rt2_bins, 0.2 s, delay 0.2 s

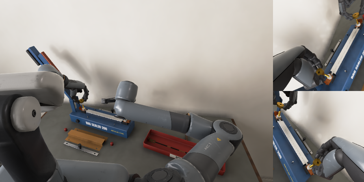R 527 -58 142, 4 1 -100, 99 15 4, 18, tips 17 30 123, 25 65 124, 6 64 124, -13 42 57. L 597 186 153, 7 3 -100, -75 66 -4, 18, tips 16 -29 123, 25 -63 125, 6 -63 124, -13 -42 57. Camera -93 -185 673, 83 9 -55, 10 -99 -2

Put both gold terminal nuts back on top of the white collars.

0 128 129 128 128 128 128 245 128 128 128 128 128 128 128 128 128 128 128 128 128 128 128 128 128 128 247 128 128 128 128 128 128 128 128 128 128 128 128
